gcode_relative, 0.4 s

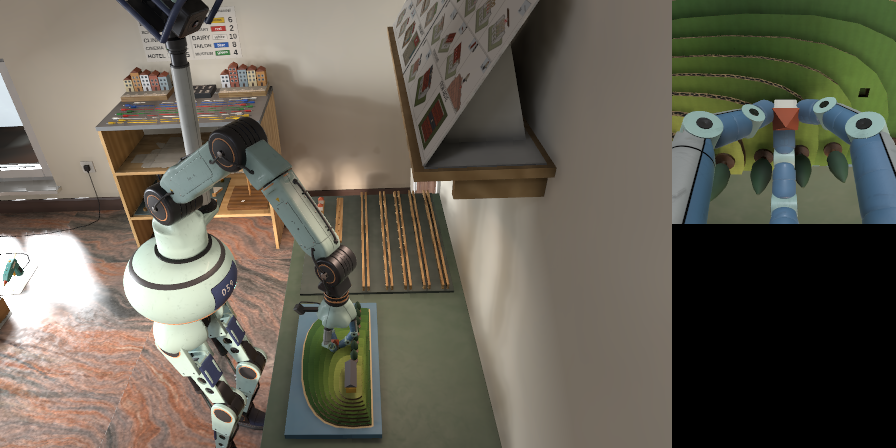R 505 -175 912, -4 -2 -100, 25 97 -3, 13, tips 0 -15 147, 15 10 147, -9 5 146. Base. Camera 821 -1022 1909, -27 77 -57, 95 29 -6

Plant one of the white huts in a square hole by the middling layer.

G91 G1 X0.0 Y0.0 Z0.0 A0.0 B0.0 C0.0 S18.1
M100 (thumb) -1.0 -9.9 3.2
M100 (index) 10.8 9.6 4.9
M100 (middle) -6.4 3.0 1.5
